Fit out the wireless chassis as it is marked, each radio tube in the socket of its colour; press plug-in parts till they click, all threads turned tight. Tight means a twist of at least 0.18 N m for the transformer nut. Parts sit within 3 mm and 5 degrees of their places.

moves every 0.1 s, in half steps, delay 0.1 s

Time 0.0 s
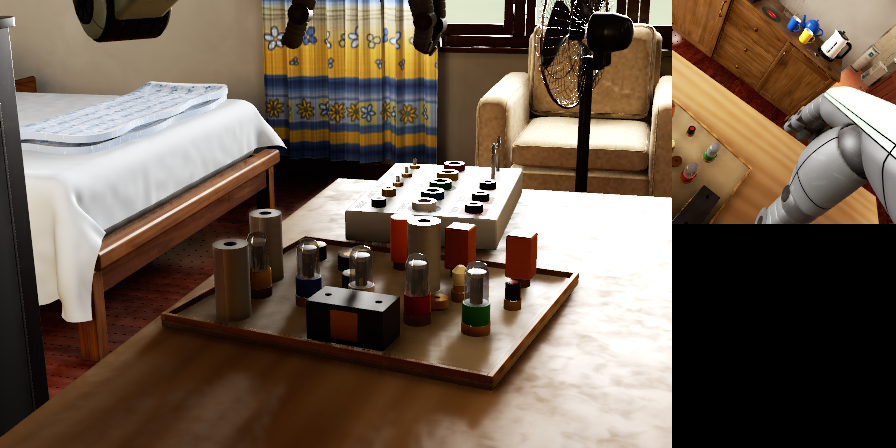C517 R507528491500600500596500471115t519487648i527625649m505626650r484626645e436522551

hold
R500506500
R500520500e500518500
R500536500e500536500
R500546500e500544502
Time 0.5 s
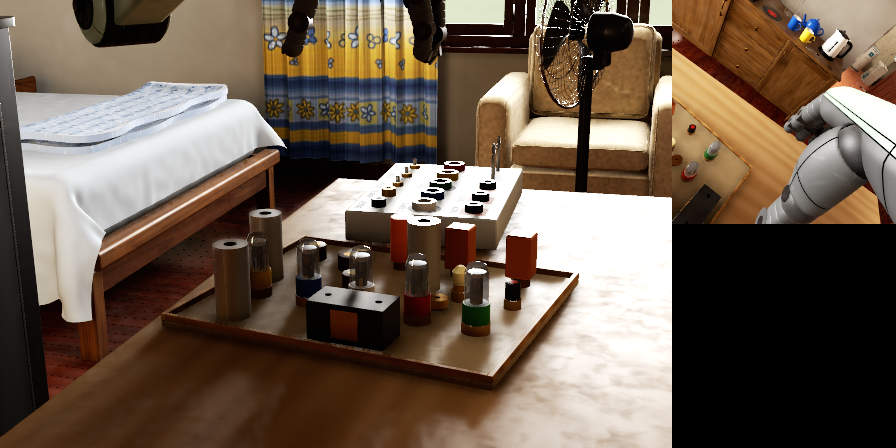C517 R507531491500600500596500471115t519487648i527625649m505626650r484626645e436524552

R500548500e498544502
R500544500e498542502
R500534500e502538498
R500518500e505528495
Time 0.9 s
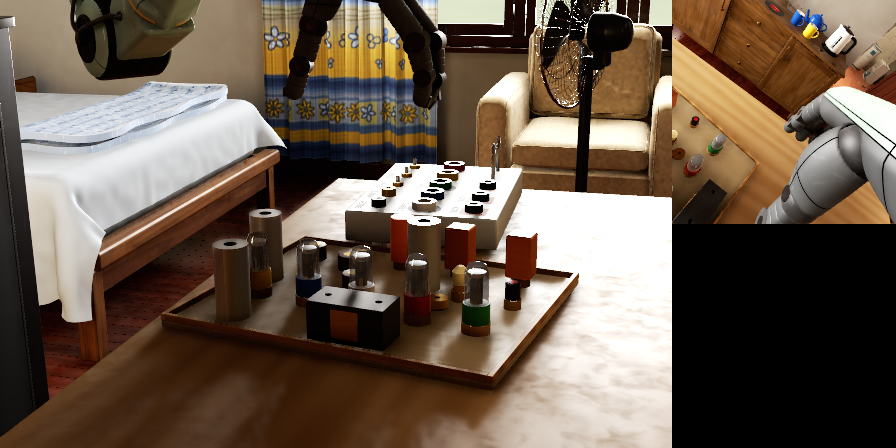C517 R507542491500600500596500471115t519487648i527625649m505626650r484626645e436533552

hold
hold
hold
hold
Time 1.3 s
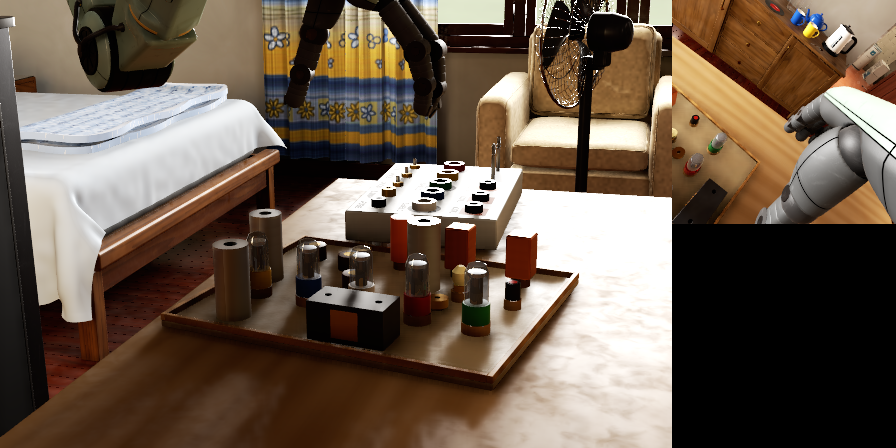C517 R507543491500600500596500471115t519487648i527625649m505626650r484626645e436537551

hold
Rm500499500
Ri498500500m500482500r500490501
Ri495500500m500452485r500456495
R500500502i493500499m502437458r502427464
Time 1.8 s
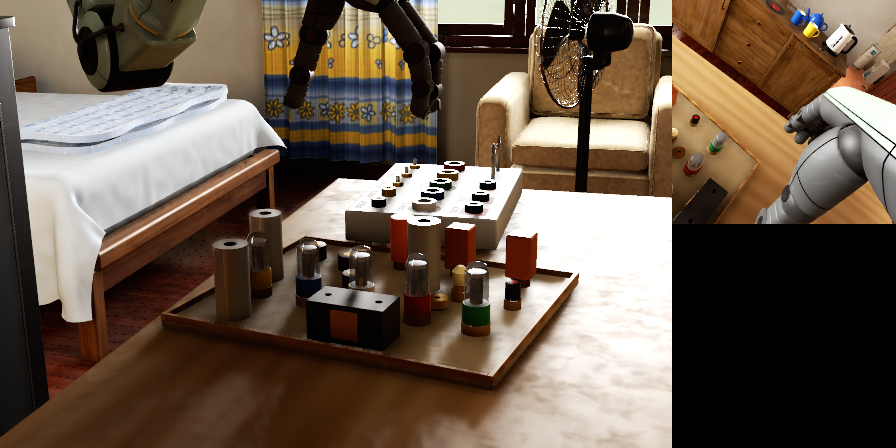C517 R507543491500600500596500471113t519487648i526625649m505613650r484618646e436537551

Rm503452445r503440441
Rm503479459r503473448
Rr501496472
hold
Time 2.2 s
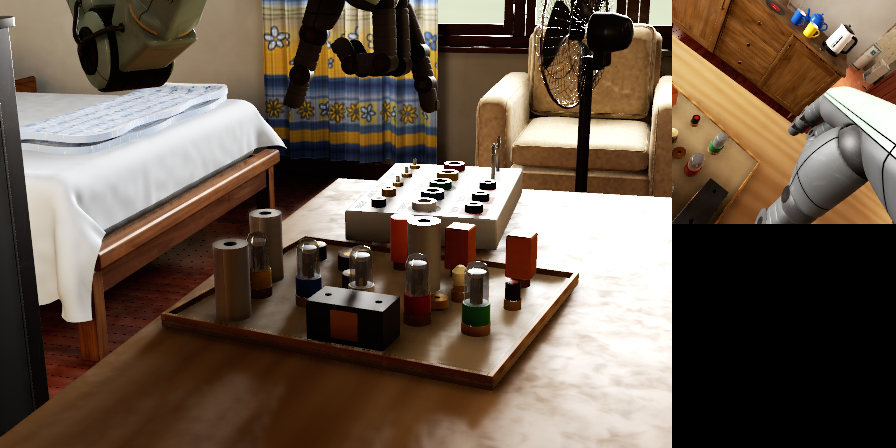C517 R507543491500600500596500471083t520487647i520625648m508553592r487548587e436537552

Rr500500495
R502502502t500501501i500492502
R510512508t500505501i500488502
R521522514t500508501i500487501
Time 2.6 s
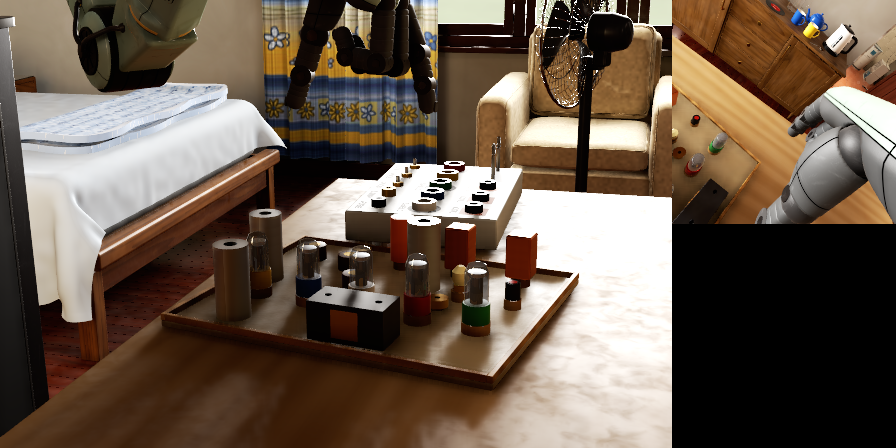C517 R507543492500600500596500471080t520488648i520620649m508553590r487548580e436537552

R535534522500504500500t500510501i500489500
R544544528500506500500t500510501i500490500
R552554535500508500500i500490500
R559560539500510500500t500504498i500490500
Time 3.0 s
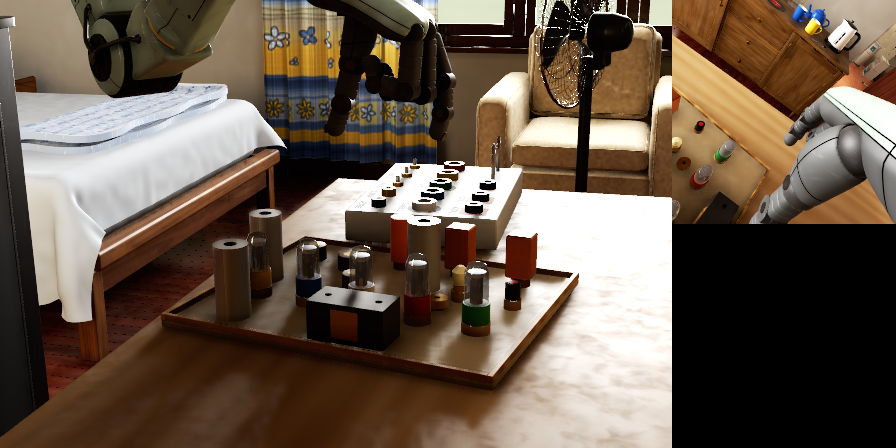C517 R515552497500600501595500468059t520501651i520604650m508553590r487548579e438539556

R563564541498510498500t500503498i500490500
R563566543498510498500t500506499i500490500
R563566543500510498500t500509500i500489500
R563566543500510498500t500510500i500489500
